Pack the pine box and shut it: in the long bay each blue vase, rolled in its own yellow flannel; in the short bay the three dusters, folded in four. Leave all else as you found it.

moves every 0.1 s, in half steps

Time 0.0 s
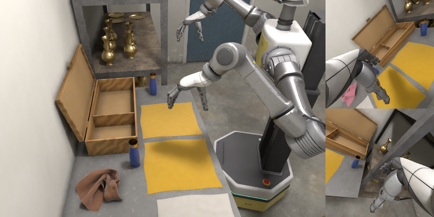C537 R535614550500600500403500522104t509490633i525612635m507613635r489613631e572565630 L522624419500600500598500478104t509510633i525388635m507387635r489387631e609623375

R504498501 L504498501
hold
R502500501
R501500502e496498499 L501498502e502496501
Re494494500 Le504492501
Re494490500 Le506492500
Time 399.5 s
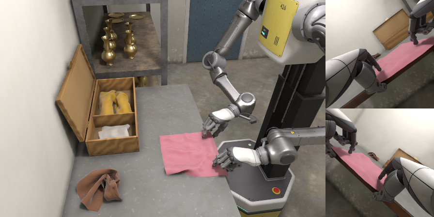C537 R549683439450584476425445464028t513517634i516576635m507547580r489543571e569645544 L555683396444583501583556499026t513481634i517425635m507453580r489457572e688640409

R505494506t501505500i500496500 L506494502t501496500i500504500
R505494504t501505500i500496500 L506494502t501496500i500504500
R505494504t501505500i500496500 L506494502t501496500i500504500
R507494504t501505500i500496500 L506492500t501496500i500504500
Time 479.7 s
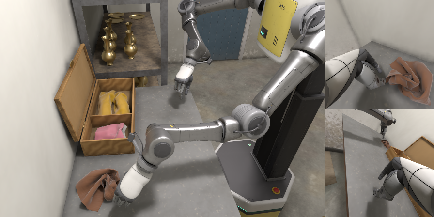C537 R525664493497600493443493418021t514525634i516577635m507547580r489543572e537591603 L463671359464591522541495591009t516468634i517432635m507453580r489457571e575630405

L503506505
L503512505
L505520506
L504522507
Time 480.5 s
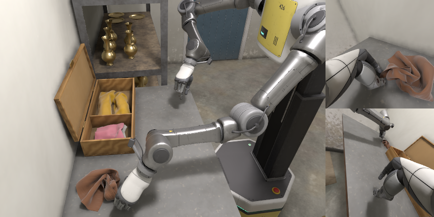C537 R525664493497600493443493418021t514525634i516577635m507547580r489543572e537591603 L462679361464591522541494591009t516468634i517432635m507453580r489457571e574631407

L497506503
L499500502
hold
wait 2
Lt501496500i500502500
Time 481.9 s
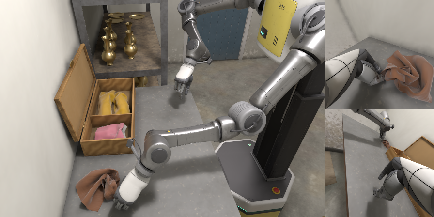C537 R525664493497600493443493418021t514525634i516577635m507547580r489543572e537591603 L461680362464591522541495591000t517458634i518440636m507453580r489457571e573630407

L502498501t501496500i501505500
Lt501494500i501506499
L502496501t501493499i501507498
Lt501492498i501508498
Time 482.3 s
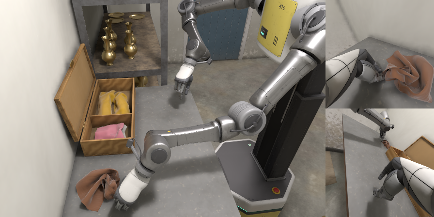C537 R525664493497600493443493418021t514525634i516577635m507547580r489543572e537591603 L461680361464591522541495591000t517457636i518441636m507453580r489457571e573630407

Lt502483494i503518494m500500497r500500498
Lt503474489i505527489r500500497
Lt504470487i505530486m500500496r500500497
Lt504470486m500500497r500500497
Lt504469487m500500497r500500497
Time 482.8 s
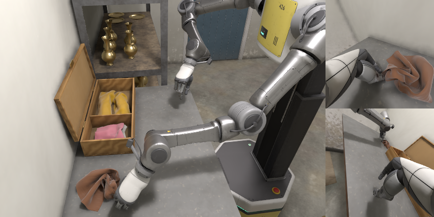C537 R525664493497600493443493418021t514525634i516577635m507547580r489543572e537591603 L461680361464591522541495591000t517457636i518443636m507453576r489457568e573630407

Lt504470487m500500497r500500497
L504494501t504470487m500500497r500500497
L506488500t504470487m500500497r500499497
L509476497t504470487m500500497r500499497
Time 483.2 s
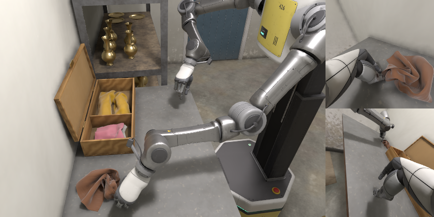C537 R525664493497600493443493418021t514525634i516577635m507547580r489543572e537591603 L461679361464591522541495591000t517457636i518443636m507453573r489456564e573630407

L514468496t504470487m500500497r500499497
L516460496t504470487m500500497r500499498
L518458497t504470487m500499498r500499498
L520456498499506504500t504470487m500499498r500498499e518506481
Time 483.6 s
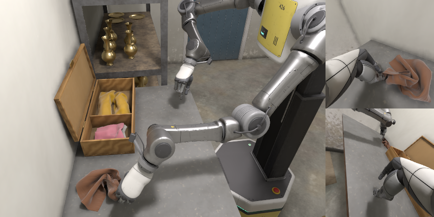C537 R525664493497600493443493418021t514525634i516577635m507547580r489543572e537591603 L464671360464591522541495591000t517457636i518443636m507453569r489455561e576632406

L519456499498510508500t504470487
L520456502498512508500t504470487
L518454503499512510500t504470487
L519456506499514510500t504470487
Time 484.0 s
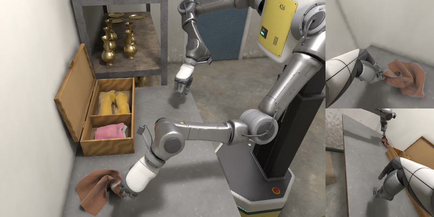C537 R525664493497600493443493418021t514525634i516577635m507547580r489543572e537591603 L468662360460589523548499587000t517457635i518443636m507452568r489453560e582635402

L520456508497514510500t504470487
L520456510497512510500t504470487
L519458512497512510500t504470487
L517460513497512510500t504470487
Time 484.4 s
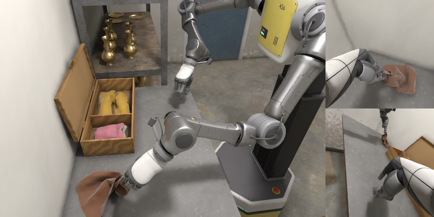C537 R525664493497600493443493418021t514525634i516577635m507547580r489543572e537591603 L471654362456587525555504583000t517457635i518443636m507452568r489453560e588637399

L515466513500510508500t504470487
L512476510501506504500t504470487
L508484507499504502500t504470487
Lt504470487
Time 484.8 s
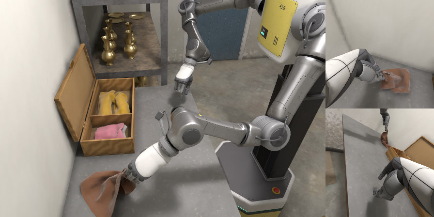C537 R525664493497600493443493418021t514525634i516577635m507547580r489543572e537591603 L474648364454585526560508579000t517457635i518443636m507452568r489453560e591638398

Lt504470487
Lt504470487
Lt504470487
Lt504470487
Lt504470487
Lt504470487
Lt504470487
L503494503499502502500t504470487
L504488501t504470487
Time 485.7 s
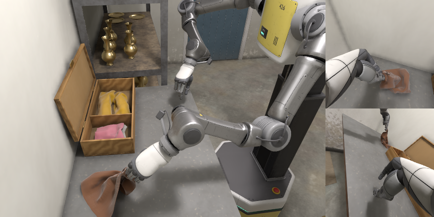C537 R525664493497600493443493418021t514525634i516577635m507547580r489543572e537591603 L474647365454585527561509579000t517457635i518443636m507452568r489453560e592639398

L508478502499504502500t504470487
L511462503499508504500t504470487
L515448507496510507500t504470487
L517438507495512509500t504470487
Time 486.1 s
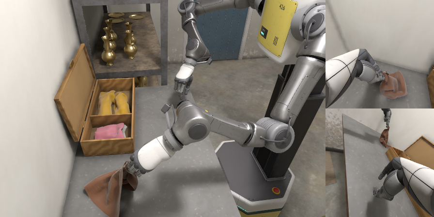C537 R525664493497600493443493418021t514525634i516577635m507547580r489543572e537591603 L476639365452583527565513575000t517457635i518443636m507452568r489453560e593638395

L520434510496514507500t504470487
L521436515496514507500t504470487
L522436517495514509500t504470487
L522440517495514509500t504470487
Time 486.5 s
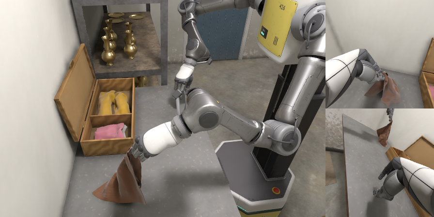C537 R525664493497600493443493418021t514525634i516577635m507547580r489543572e537591603 L480626368450582529571519567000t517457635i518443636m507452568r489453560e596636391

L524440518495514509500t504470487
L525440520496516507500t504470487e513486472
L527440523496516507500t504470487e513484472
L528440525495516509500t504470487
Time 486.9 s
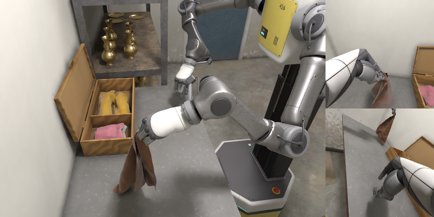C537 R525664493497600493443493418021t514525634i516577635m507547580r489543572e537591603 L485613372449580532577526559000t517457635i518443636m507452568r489453560e599634385

L531440528495516509500t504470487
L534440531496516507500t504470487
L535440536496516507500t504470487
L536444540495516509500t504470487
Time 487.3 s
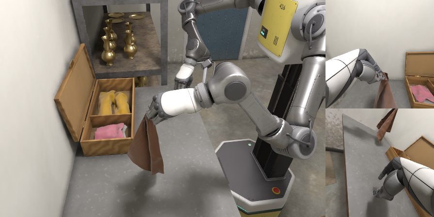C537 R525664493497600493443493418021t514525634i516577635m507547580r489543572e537591603 L492601379448578534581533548000t517457635i518443636m507452568r489453560e602632381

L533450541495516509500t504470487
L528458544498516508500t504470487
L525468547498514508500t504470487
L520478550496514505500t504470487
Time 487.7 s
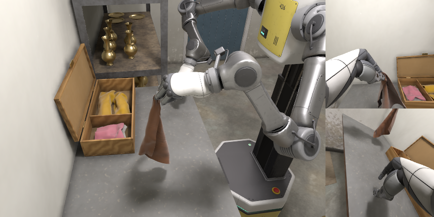C537 R525664493497600494443493418021t514525634i516577635m507547580r489543572e537591603 L497593389447576537583539539000t517457635i518443636m507452568r489453560e604631380

L516486551496514505500t504470487
L513490554499514504500t504470487
L514492558499512504500t504470487
L515492561497512503500t504470487
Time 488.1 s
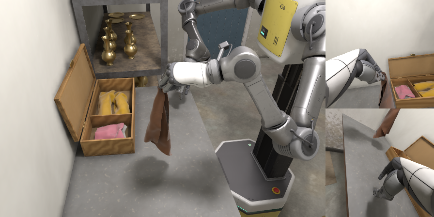C537 R525664493497600494443493418021t514525634i516577635m507547580r489543572e537591603 L500591401448575540585543530000t517457635i518443636m507452568r489453560e604632381

L515492561497512503500t504470487
L516492565499512502500t504470487
L515492567499512502500t504470487
L514494571499512504500t504470487
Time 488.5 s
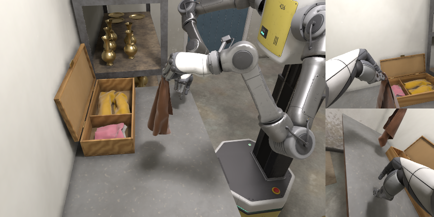C537 R525664493497600494443493418021t514525634i516577635m507547580r489543572e537591603 L503590415450575544587545522000t517457635i518443636m507452568r489453560e603634383

L515496569497510503500t504470487
L514496565498510501500t504470487
L511496553499508502500t504470487e481510521
L508496536499506502500t504470487e486508519
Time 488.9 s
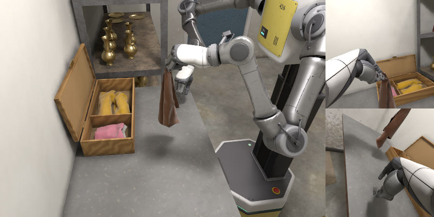C537 R525664493497600493443493418021t514525634i516577635m507547580r489543572e537591603 L505590427452575545587546516000t517457635i518443636m507452568r489453560e599636388

L504498522t504470487
L503498509500502500500t504470487
Lt504470487
Lt504470487
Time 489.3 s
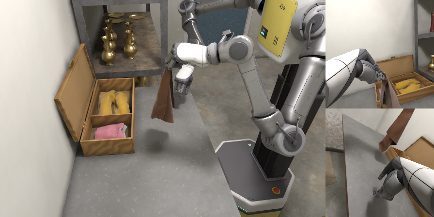C537 R525664493497600493443493418021t514525634i516577635m507547580r489543572e537591603 L505590429452575546587546515000t517457635i518443636m507452568r489453560e598636389

Lt504470487
Lt504470487
Lt504470487
Lt504470487
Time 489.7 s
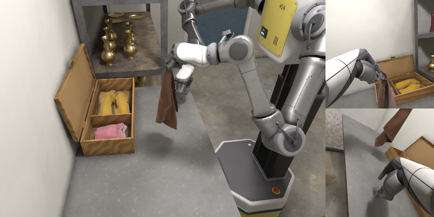C537 R525664493497600493443493418021t514525634i516577635m507547580r489543572e537591603 L505590429452575546587546515000t517457635i518443636m507452568r489453560e598636389

Lt504470487
Lt504470487
Lt504470487
Lt504470487
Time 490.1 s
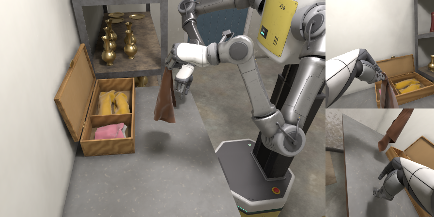C537 R525664493497600493443493418021t514525634i516577635m507547580r489543572e537591603 L505590429452575546587546515000t517457635i518443636m507452568r489453560e599636389

Lt504470487
Lt504470487
Lt504470487
Lt504470487
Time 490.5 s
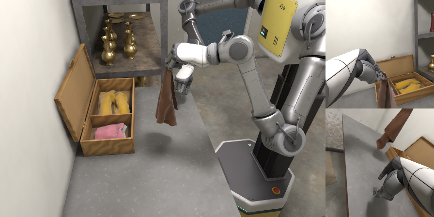C537 R525664493497600493443493418021t514525634i516577635m507547580r489543572e537591603 L505590429452575546587546515000t517457635i518443636m507452568r489453560e599636389

Lt504470487
Lt504470487
Lt504470487
Lt504470487
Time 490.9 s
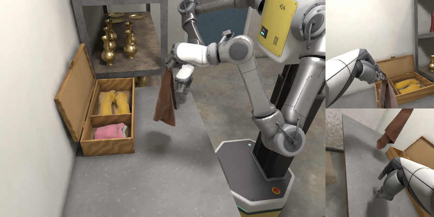C537 R525664493497600493443493418021t514525634i516577635m507547580r489543572e537591603 L505590429452575546587546515000t517457635i518443636m507452568r489453560e599636389

Lt504470487
Lt504470487
Lt504470487
Lt504470487
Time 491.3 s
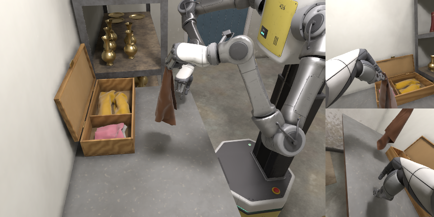C537 R525664493497600493443493418021t514525634i516577635m507547580r489543572e537591603 L505590429452575546587546515000t517457635i518443636m507452568r489453560e599636389

Lt504470487
Lt504470487
Lt504470487
Lt504470487
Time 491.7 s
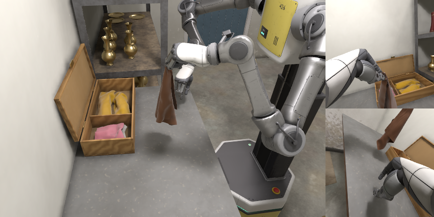C537 R525664493497600493443493418021t514525634i516577635m507547580r489543572e537591603 L505590429452575546587546515000t517457635i518443636m507452568r489453560e599636389

Lt504470487
Lt504470487
Lt504470487
Lt504470487
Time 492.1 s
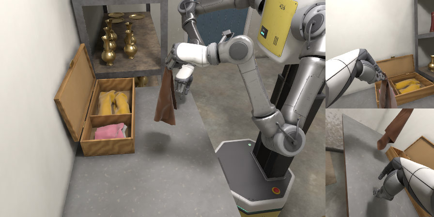C537 R525664493497600493443493418021t514525634i516577635m507547580r489543572e537591603 L505590429452575546587546515000t517457635i518443636m507452568r489453560e599636389

Lt504470487
Lt504470487
Lt504470487
Lt504470487
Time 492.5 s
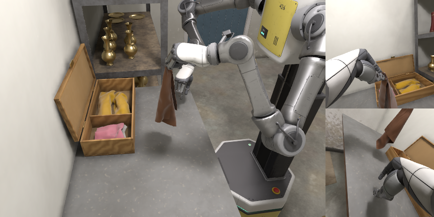C537 R525664493497600493443493418021t514525634i516577635m507547580r489543572e537591603 L505590429452575546587546515000t517457635i518443636m507452568r489453560e599636389

Lt504470487
R500496500 L502498501500498500500t504470487
R498494501497502497500 L502498501502494501500t504470487
R496488501492504493500 L500498500504490501500t504470487
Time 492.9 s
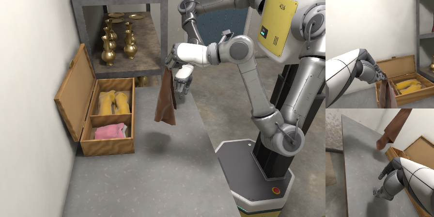C537 R524663493498600492442492419021t514525634i516577635m507547580r489543572e537591603 L505590429451574545587546518000t517457635i518443636m507452568r489453560e598637390

R493484502488506490500 L498500499504484499500t504470487
R489482501486508485500 L496500499504478499500t504470487
R485480500482510482500 L494500498506474500500t504470487
R486478498481512482500 L493498496506474500500t504470487
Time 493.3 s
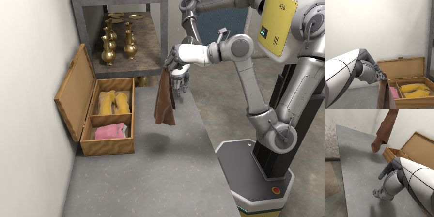C537 R522659492509598481436490424021t514525634i516577635m507547580r489543572e539590607 L503590428444573540583545534000t517457635i518443636m507452568r489453560e596639395

R485478495480512483500 L495500496507472498500t504470487
R483478495482510484500 L495500496507472498500t504470487
R483480495482510484500 L494500498507472498500t504470487
R483480493481510482500 L494498498506474500500t504470487
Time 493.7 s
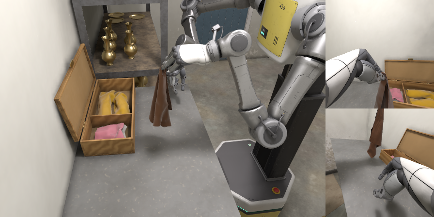C537 R518654490519592466429489431021t514525634i516577635m507547580r489543572e541590610 L501590426438571532574541553000t517457635i518443636m507452568r489453560e592641403

R483482493481510482500 L494498500506474500500t504470487
R482480490482512484500 L494500500507472498500t504470487
R482482490482512484500 L494500500507472498500t504470487
R482484490482510482500 L496498501506474500500t504470487
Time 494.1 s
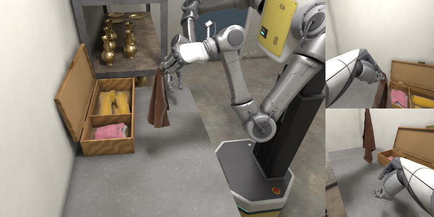C537 R514650488527584452422490438021t514525634i516577635m507547580r489543572e543592611 L499590426433570523562538568000t517457635i518443636m507452568r489453560e587642411

R482484490482510484500 L496500501506474500500t504470487
R483484488482512484500 L496500501507472498500t504470487
R481484488480512483500 L495500503507472498500t504470487e472492529
R481486486479512485500 L494500505506472500500t504470487
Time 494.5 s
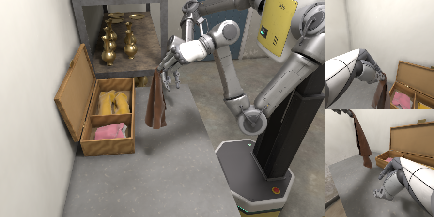C537 R510647485533572439416492446021t514525634i516577635m507547580r489543572e544595611 L498591426430570512547533582000t517457635i518443636m507452568r489453560e582641418

R481486486480514490500 L494500505506474502500t504470487
R481486486480516492500 L494498505503474503500t504470487
R482486484480516492500 L496500505503472505500t504470487
R483488480480516492500 L494500505503472505500t504470487
